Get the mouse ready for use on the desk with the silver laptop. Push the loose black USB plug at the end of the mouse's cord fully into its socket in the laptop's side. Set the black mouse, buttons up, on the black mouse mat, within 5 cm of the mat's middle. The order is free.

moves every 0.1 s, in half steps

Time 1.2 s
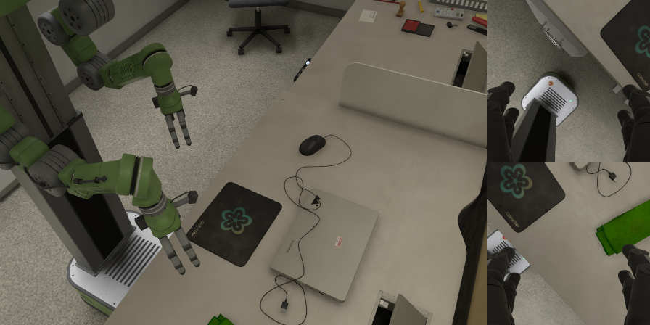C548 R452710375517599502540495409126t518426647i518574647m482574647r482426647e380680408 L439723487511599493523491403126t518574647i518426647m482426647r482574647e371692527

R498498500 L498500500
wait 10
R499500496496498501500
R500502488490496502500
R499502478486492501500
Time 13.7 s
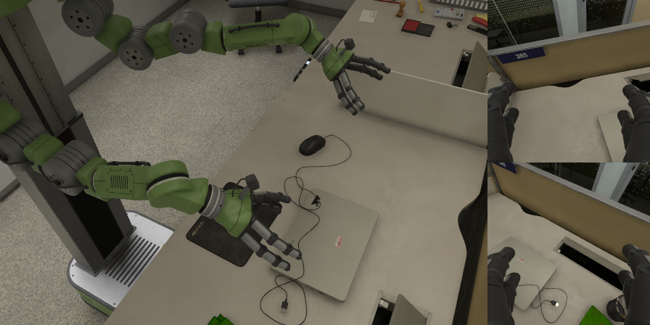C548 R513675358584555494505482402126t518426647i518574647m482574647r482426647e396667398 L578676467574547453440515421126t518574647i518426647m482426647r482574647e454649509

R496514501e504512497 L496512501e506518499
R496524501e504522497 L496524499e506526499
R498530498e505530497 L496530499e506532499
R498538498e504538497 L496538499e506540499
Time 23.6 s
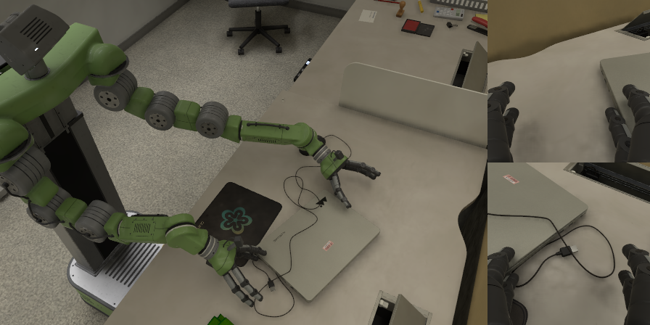C548 R497761376575563480490481402126t518426647i518574647m482574647r482424645e381745415 L581760448568536437428520433126t518574647i518426647m482426647r482559652e462728503

R512500516r500467478
hold
R508500517r500469478 L477502480
R499500516 L473502477495506507500r500552468
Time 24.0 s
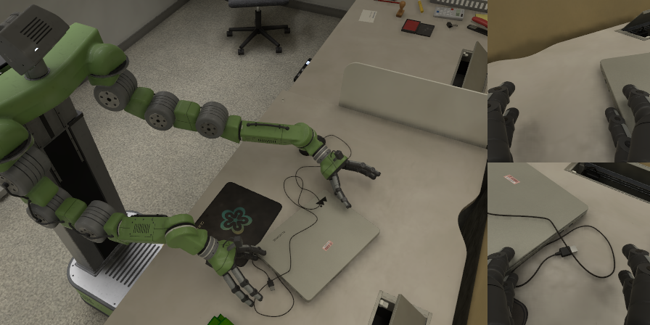C548 R496761377575563480490481402126t518426647i518574647m482574647r482424646e380745415 L581760448568536437428520434126t518574647i518426647m482426647r482559652e462728503

R493500516505512495500r500469479 L470502472
R489498515505512495500 L467502470r500552468
R492498512r500469480 L476502483497500507500r500552468
R500498508 L488502502498492509500
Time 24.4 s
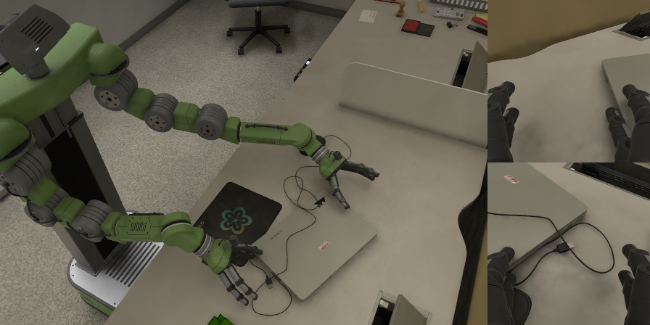C548 R493761377575563479488481402126t518426647i518574647m482574647r482420645e378746417 L580760448568536437428520433126t518574647i518426647m482426647r482561652e461730503

R506496507505508495500r500473481 L490496522498484509500
R507496513505510497500r500476483 L486488542497478507500r500546470
R507494525r500481485 L479468556495480505500
R510494537505512495500r500485488 L472442559495486505500t500498500i500501500m500501500r500528482
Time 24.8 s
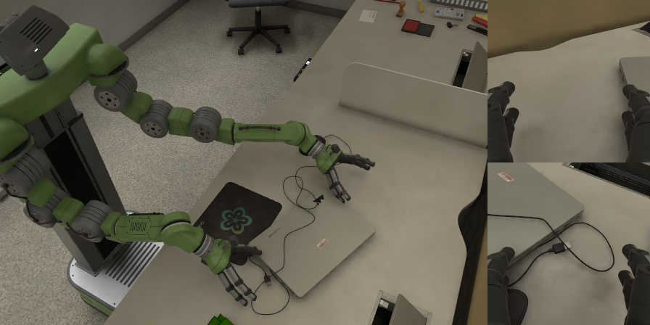C548 R493761378574564478488481403126t518426647i518574647m482574647r482414641e378746417 L579757457576537447438518424126t518574647i518426647m482426647r482580644e456734505

R514492548505514495500r500487490 L464426551497492505500t500492500i500507500m500507500r500497499
R516492556505516497500r500489493 L456424534t500488500i500512500m500512500r500484502
R517492560506518499500r500490494 L446438517t500489500i500511500m500511500r500485502
R513500554504516501500r500498500 L444450508497502507500t500492500i500511500m500511500r500483503
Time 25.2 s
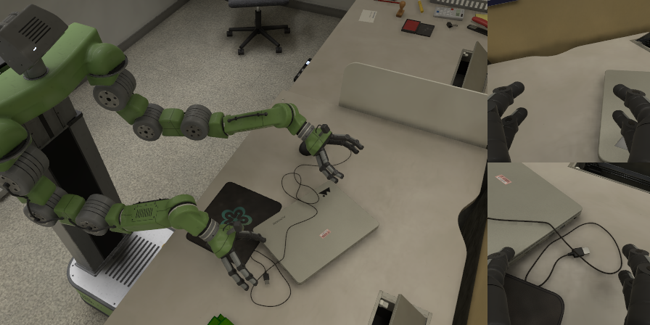C548 R496760389572565474481483403126t518426647i518574647m482574647r482407635e379746421 L570743464577538449440517422106t518561647i518439647m482439647r482564646e448736508

R515498552504514501500r500504504 L437464493498504511500t500495500i500511500m500511500r500485501
R517498554504514501500r500508506 L432476479500506512500t500496500i500511500m500511500r500488500
R519498551502514502500r500511507 L429486472501506514500t500496500i500511500m500511500r500489500
R520498549502512502500r500512506 L430488468501506516500t500494500i500511500m500511500r500488500
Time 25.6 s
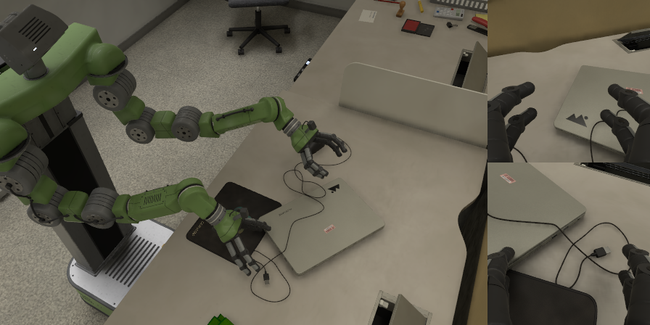C548 R498761399568567470475484405126t518426647i518574647m482574647r482416643e383744426 L556739459572544446436512424087t518555647i518452647m482452647r482549647e441736508

R520500545502512502500r500511505 L430492468501506516500t500492500i500511500m500511500r500488500
R520500539502512502500r500508503 L430494468501506516500t500491500i500511500m500511500r500488500
R517500531502510500500r500504501 L430494468501506514500t500491500i500512500m500512500r500488500
R513498524502508500500 L430490468501506514500t500491500i500512500m500512500r500488500
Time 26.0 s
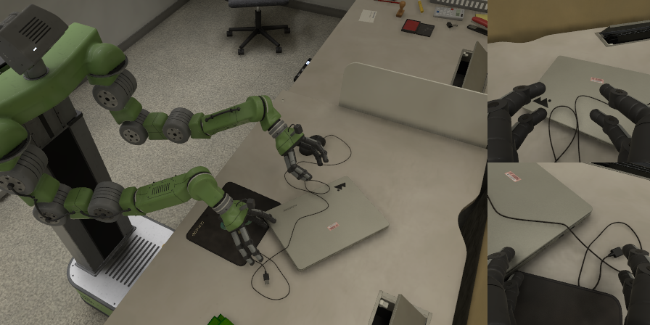C548 R502761406566568468470485406126t518426647i518574647m482574647r482431648e387741430 L542738453565551444432506426062t518544647i518466647m482466647r482534647e434736506

R500496512r500497499 L428492468501506516500t500491500i500512500m500512500r500488500
R485496499r500494498 L428490468501506516500t500489500i500513500m500513500r500488500
R476486493r500493498 L448492476502506512500t500488500i500511500m500511500r500489500
R474470491e491498498 L473494489t500487500i500506500m500506500r500494500e499502494
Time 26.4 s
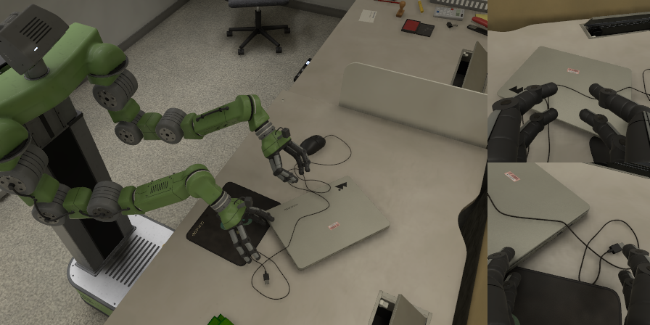C548 R499759406565568467469485406126t518426647i518574647m482574647r482426647e386741430 L530737447558558443430500429034t518530647i518480647m482480647r482521647e428735505

R476452491r500499500 Lt500487500i500504500m500504500r500496500
R478442492t500501500i500499500m500499500r500502500 L498500500500500500500t500494498i500510497m500510497r500491497
R480452472496492503500t500507500i500494500m500493500r500508500 Lt500499500i500501500m500501500r500499500
R480478441491480508500t500512500i500488500m500488500r500512500 Lt500497499i500502499m500502499r500498499
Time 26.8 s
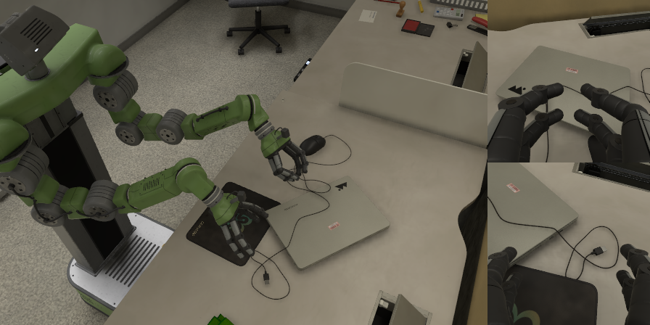C548 R495750402566569469473483405123t518431647i518569647m482569647r482431647e384739429 L530737447558557442430500429021t518522646i518485646m482485646r482516646e428736505

R479496421490472512500t500511500i500489500m500489500r500511500 Lt500488497i500512495m500512495r500487495
R480500414490468512500t500509500i500491500m500496500r500504500 Lt500498500i500497500m500497500r500502500
R480500414490468512500i500496500m500496500r500504500 L498498498t500501501r500505502
R481502418488470513500t500499501i500493501m500492501r500508501
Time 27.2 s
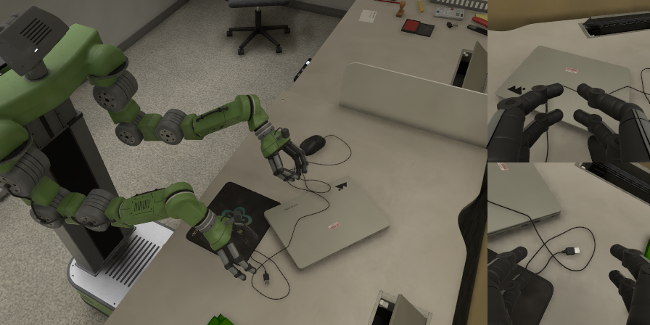C548 R491750384565573478496474403101t518442647i518559647m482560647r482440647e383737420 L530737447558558443430500429017t518518646i518484646m482484646r482516646e428736505

R486500442492478510500t500493500i500501500m500501500r500499500
R492498473t500500499i500500499m500499499r500501499 Li500499501m500499501
Rt500510500i500487500m500487500r500513500
Rt500502499i500501499m500501499r500499499
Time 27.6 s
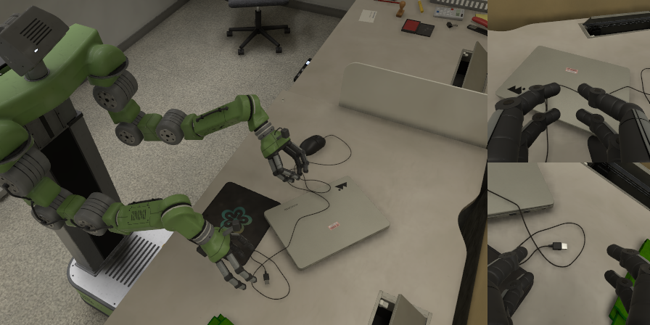C548 R490750379564574481504472404092t518444647i518552647m482552647r482448647e384735415 L530737447558558443430500429020t518518646i518482647m482482647r482518647e428736505

Rt500500499i500503500m500503500r500497500
hold
hold
R498500500 L500500498
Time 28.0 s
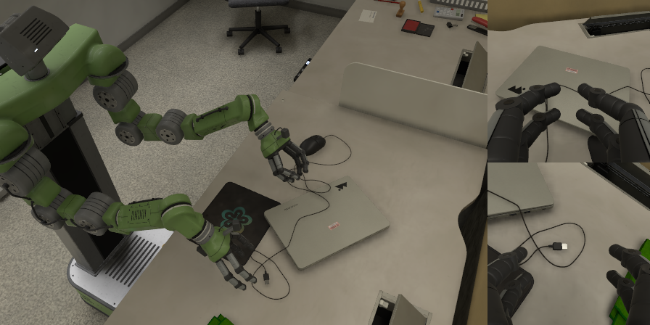C548 R490750379564574481504472404100t518442646i518557647m482558647r482442647e384735415 L530737447558558443430500429020t518518646i518482647m482482647r482518647e428736505

Rt500500501
hold
hold
hold
R500500502489488504500t500504500i500497500m500497500r500503500 L530510524498498498500
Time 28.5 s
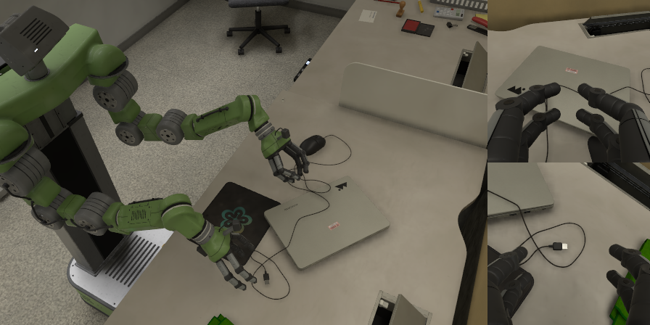C548 R490750379564574481504471404100t518442647i518557647m482558647r482442647e384735415 L531737447558557442430500429020t518518646i518482647m482482647r482518647e428736504

R501500506477478509500t500510500i500492500m500492500r500508500 L564522550
R502500510471472510500t500511500i500489500m500489500r500511500 L583530562498496498500
R502500512471472510500t500508499i500489499m500489499r500511499 L583530562497496496500
R502502510471472510500t500505500i500489494m500489495r500511495 L578530561497496496500
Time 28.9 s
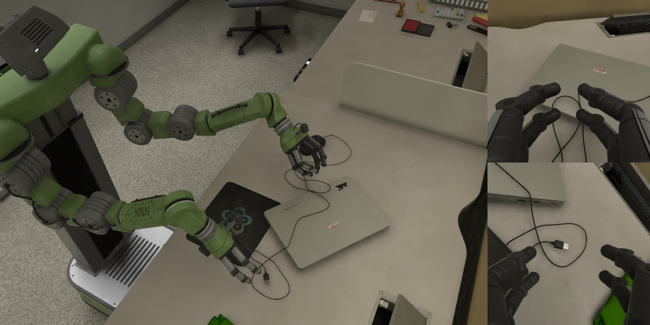C548 R491751381563575478525454415076t518454647i518545646m482546646r482454646e385736416 L548744460560556443431500427020t518518646i518482647m482482647r482518647e437735508

R500500508471472510500t500504499i500488489m500488489r500512489 L578528561499496496500
R500500508471472510500t500505496i500488485m500487485r500513485 L578526561499494496500
R500502508471472510500t500507492i500489489m500489489r500511489 L575530558497494496500
R502502508471472510500t500508489i500490494m500490494r500510494 L562538542497496496500
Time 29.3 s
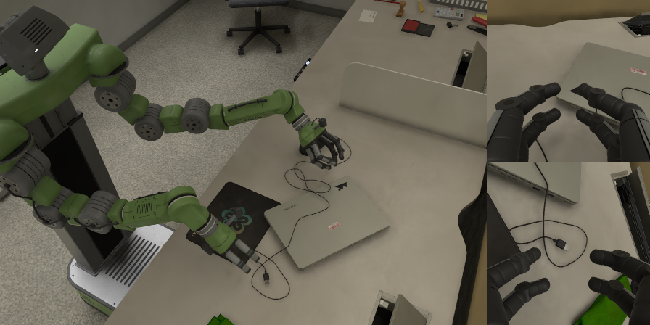C548 R492751383562575475545441433052t518461641i518530631m482530632r482470632e386737418 L564750472562554444433499425020t518518646i518482647m482482647r482518647e448732513

R502502508471472510500t500511488i500490498m500491498r500510498 L548548525
R500500508471472510500t500509492i500488500m500489500r500512500 L527552504500498498500
R499502506474474512500t500507496i500495500m500495500r500505500 L512550491
R499500506474474512500t500507499i500495500m500495500r500505500 L506540480
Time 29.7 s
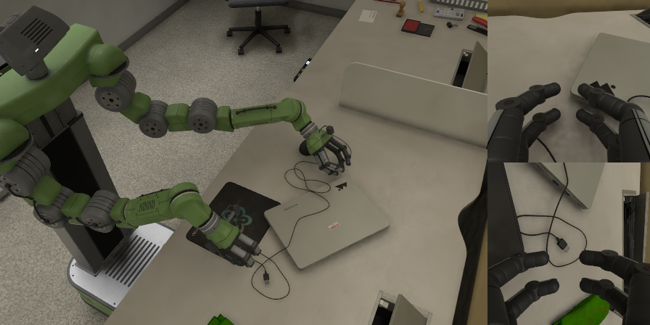C548 R493752384561574472561434457031t518473631i518519631m482520631r482480631e386738419 L570761472563553444434499425020t518518646i518482647m482482647r482518647e453733514

R500498508472472512500t500508500i500497500m500496500r500504500 L507524476
R500500510472472512500i500497500 L507510474
R502502508474472512500t500504500r500502500 L507504474
R502502508474472514500t500504500 L508500472
